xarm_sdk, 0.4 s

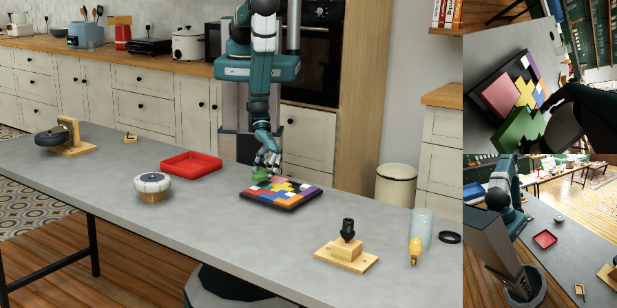R 428 136 919, 38 -28 -88, 59 81 0, 35, tips 15 13 125, 15 81 125, 6 44 63. Base. Camera 2084 397 1561, -92 -20 -33, -21 98 -1
arm.set_servo_cartesian([427.9, 136.1, 918.8, -179.8, 28.3, 144.3])
arm.set_gripper_position(311)
arm.move_thumb(15.1, 12.6, 124.5)
arm.move_index(15.1, 80.9, 125.5)
arm.move_middle(6.3, 44.5, 62.9)
base.move(0.0, 0.0, 0.0)

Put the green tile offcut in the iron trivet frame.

arm.set_servo_cartesian([435.4, 237.2, 909.3, -180.3, 28.4, 156.1])
arm.set_gripper_position(180)
arm.move_thumb(15.9, 32.4, 121.7)
arm.move_index(16.7, 61.4, 122.6)
arm.move_middle(6.3, 44.5, 62.8)
